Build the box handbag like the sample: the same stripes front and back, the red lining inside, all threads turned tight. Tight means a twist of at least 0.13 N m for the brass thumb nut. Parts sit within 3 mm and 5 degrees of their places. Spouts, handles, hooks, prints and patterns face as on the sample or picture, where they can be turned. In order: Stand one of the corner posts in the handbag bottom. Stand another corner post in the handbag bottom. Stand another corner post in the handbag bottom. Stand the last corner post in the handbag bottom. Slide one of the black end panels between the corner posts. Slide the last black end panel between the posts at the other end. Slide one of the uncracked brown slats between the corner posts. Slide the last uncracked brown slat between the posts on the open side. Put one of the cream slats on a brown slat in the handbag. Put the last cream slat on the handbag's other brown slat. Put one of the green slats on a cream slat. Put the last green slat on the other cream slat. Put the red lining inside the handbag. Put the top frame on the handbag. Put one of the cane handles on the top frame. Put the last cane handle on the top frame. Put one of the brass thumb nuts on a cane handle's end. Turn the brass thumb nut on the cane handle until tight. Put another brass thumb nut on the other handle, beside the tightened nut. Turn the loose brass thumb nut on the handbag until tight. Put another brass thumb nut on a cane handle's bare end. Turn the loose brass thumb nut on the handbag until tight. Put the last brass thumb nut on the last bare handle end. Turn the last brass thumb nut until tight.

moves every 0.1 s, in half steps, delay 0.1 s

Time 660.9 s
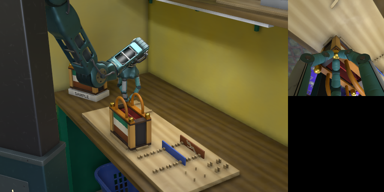C523 R480661624500600500554500416013t500485653i513507652m487508653e449614556

R498500499500616500500
R498496499500550500500
R500492498500458500500
R501492498500400500500
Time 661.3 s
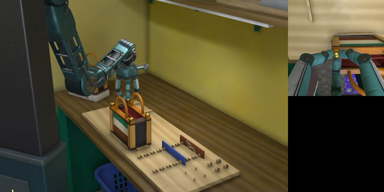C523 R480661623500600499505499400014t500485653i514508652m487507653e446616553

R502496500502382500500
R502502501502382500500
R501506504500386502500
R501508504500450502500
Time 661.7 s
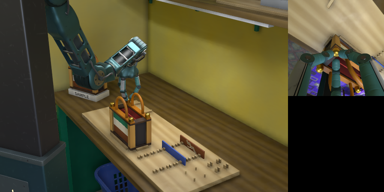C523 R480660623501600500578500438013t500485652i513508652m487507653e455610562

R500512502500544500500
R500510498498602499500
R499508496500620500500
R500504498500622500500
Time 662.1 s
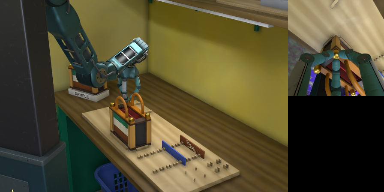C523 R480661624500600499555499417014t500485652i513508652m487507653e449614556

R500500498500618500500i499499500
R500496500502550500500
R500492498502458500500
R500492498500402500500i498499500
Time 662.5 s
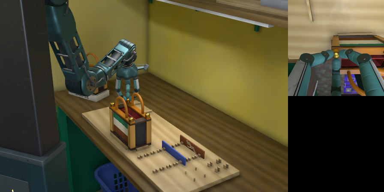C523 R480661624499600500507500400014t500485653i514508653m487507653e446616553

R502494500500386500500i499499500
R503502503502382500500
R503508503502384500500
R500510502500450500500
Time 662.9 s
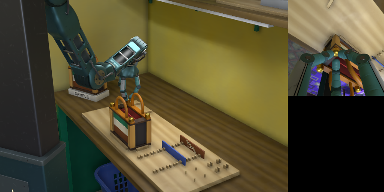C523 R480660623500600500579500438012t500485653i512507653m487507653e455610562

R498512500500544500500
R498510499500602500500i501501500
R500508498500620500500
R500506498498622500500
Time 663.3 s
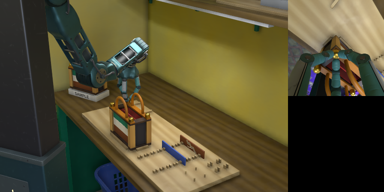C523 R480661623500600500555500417013t500485652i513508652m487507653e449614556

R500500498500618500500
R500496500502552500500
R500492498502460500500
R500492498500402500500
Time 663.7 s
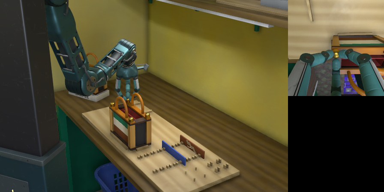C523 R480661624499600499506499400014t500485653i514508652m487507653e446616553

R502496501502384500500
R503502503502382500500
R502506501500384500500
R500510502500452500500
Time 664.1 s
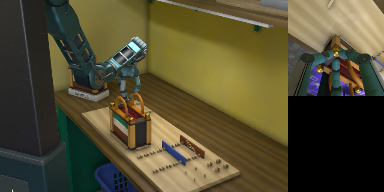C523 R480660623500600500579500438013t500485652i513508652m487507653e455610562

R500512502500546500500
R500510498500602500500
R499508496500618500500
R500504498500620500500
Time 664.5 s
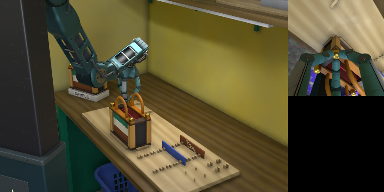C523 R480661624500600500555500416013t500485652i513508652m487507653e449614556

R500500498500618500500i499499500
R500496500500552500500
R500492498502458500500
R500492498502400500500
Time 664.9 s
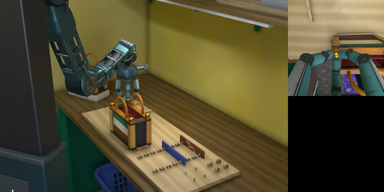C523 R480661624499600499506499400014t500485653i514508653m487507653e446615553

R502496500502384500500
R503502503500382500500
R501506504500386500500
R500508502500452500500
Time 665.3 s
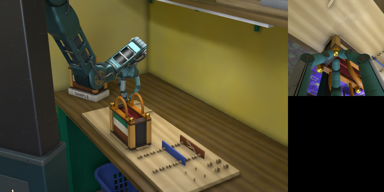C523 R480660623500600499579500438013t500485653i513507652m487507653e455610562

R500512500500546500500
R500510498500602500500
R499508496500618500500
R500506498500620500500
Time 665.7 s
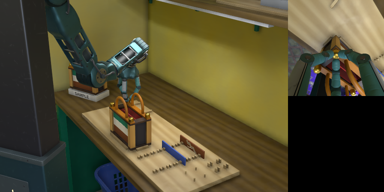C523 R480661624500600500555500416013t500485652i513507652m487507653e449614556

R498500500500618500500
R498496500500552500500
R500492498502458500500
R501492498502402500500
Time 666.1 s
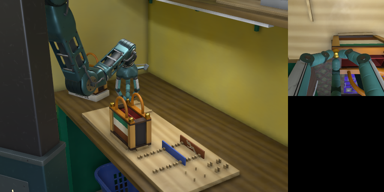C523 R480661624499600499506499400013t500485653i513508653m487507653e446615553

R502496500502386500500
R503502503500382500500
R501508504500384500500
R500510502500450500500
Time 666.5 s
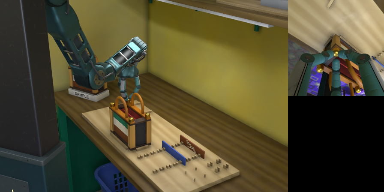C523 R480660623500600500578500438013t500485652i513507652m487507653e455610562

R500512500500544500500
R500510498500602500500
R499508496500620500500
R498506499500622500500
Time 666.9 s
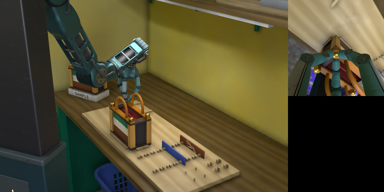C523 R480661624500600500555500417013t500485652i513507652m487508653e449614556

R498500500500620500500i500500501
R500496500500552500500
R500492498502458500500
R500492498502402500500
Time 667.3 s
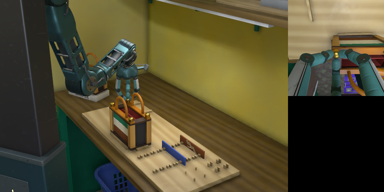C523 R480661624499600499506499400013t500485653i513508653m487507653e446615553

R502496500502384500500i500500499
R503500503500382500500i500500499
R503504503500384500500
R500504502500418502500
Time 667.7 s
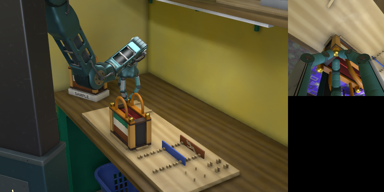C523 R480660623500600499579499438013t500485652i513507652m487507653e455610562

R498502500500464502500
hold
hold
R502506500500548498500
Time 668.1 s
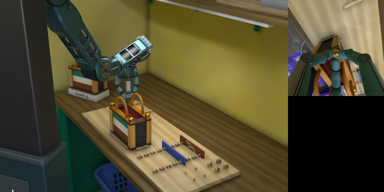C523 R480661623500600500592500461013t500485652i513508652m487507653e456608565

R502512500500596498500
R500510498500618500500
R500508498500620500500
R500504498500620500500
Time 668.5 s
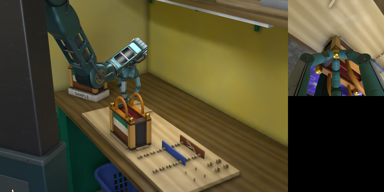C523 R480661624500600499549500413013t500485652i513508652m487507653e449614555

R500498500500604498500
R500494500501522498500i499499501
R500492498502436500500
R502492500500392500500i498499500
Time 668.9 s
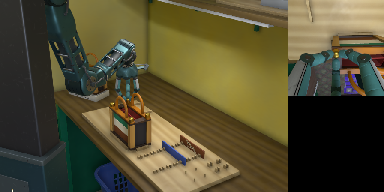C523 R480661623500600500511500401014t500485653i514508653m487507653e446615553

R502496501500382500500i499500499
R502504501500382500500
R500508502500398502500
R499510502500480502500
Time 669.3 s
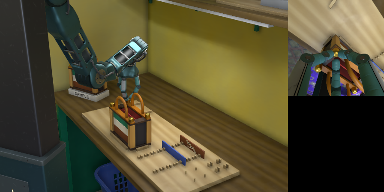C523 R480661623501600500582499443012t500485652i512507652m487507653e455609563

R500512500500566500500
R500510498500610500500
R499508496500620500500
R498504499500622500500
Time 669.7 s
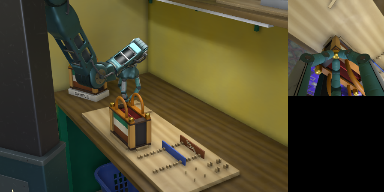C523 R480661624500600500549500413013t500485652i513507652m487507653e449614555

R500498500500606500500
R500494500500524500500
R500492498500436500500
R500494500502392500500
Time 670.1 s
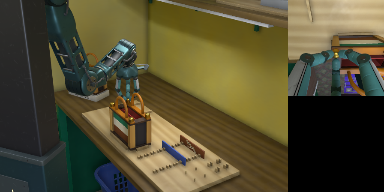C523 R480661623499600499511499401013t500485653i513508653m487507653e447615554

R502498501502384500500
R502502501502382500500
R500506502500398500500
R500510502500478500500
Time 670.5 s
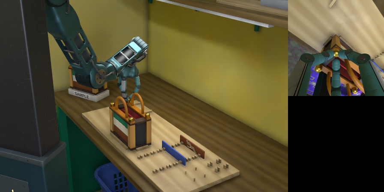C523 R480661623500600500582500443013t500485652i513507652m487507653e455610562

R500512500500566500500
R500510498500610500500
R500508498500620500500
R500504498500622500500
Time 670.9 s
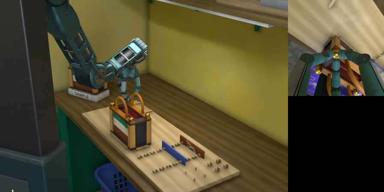C523 R480661624500600500549500413013t500485652i513507652m487507653e449614556

R500498500500606500500
R498494500500524500500
R500492498502436500500
R502492500502392500500
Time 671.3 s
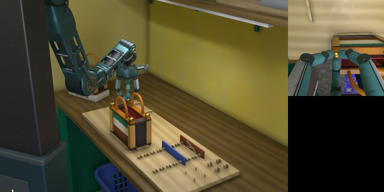C523 R480661623499600499511499401014t500485653i513508653m487507653e446615554

R502496501502384500500
R502504501500382500500
R500510502500398500500
R500510502500480500500
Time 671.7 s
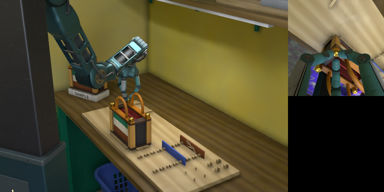C523 R480661623500600500582499443013t500485652i513507652m487507653e455609563

R500510500500566500500
R500510498500610500500
R500508498500620500500
R500504498500622500500
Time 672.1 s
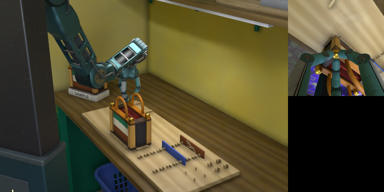C523 R480661624500600500549500413013t500485652i513507652m487507653e449614556

R500498500500606500500
R498494500502524500500
R500492498502436500500
R502492500502392500500
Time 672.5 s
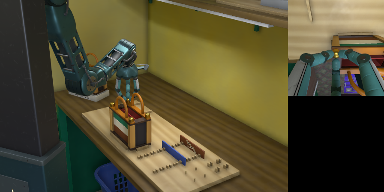C523 R480661623499600499511499401014t500485653i513508653m487507653e446615554

R502496501502384500500
R502504501500382500500
R500508502500398500500
R500510502500480500500
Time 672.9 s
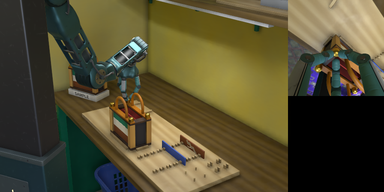C523 R480661623500600500582500443013t500485652i513507652m487507653e455609563

R500512500500566500500
R500510498500610500500
R500508498500620500500
R500504498500622500500
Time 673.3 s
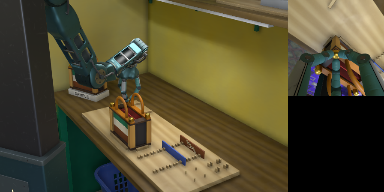C523 R480662624500600500549500413013t500485652i513507652m487507653e449614556

R500498500500606500500
R498494500500524500500
R500492498501436498500
R502492500502392500500
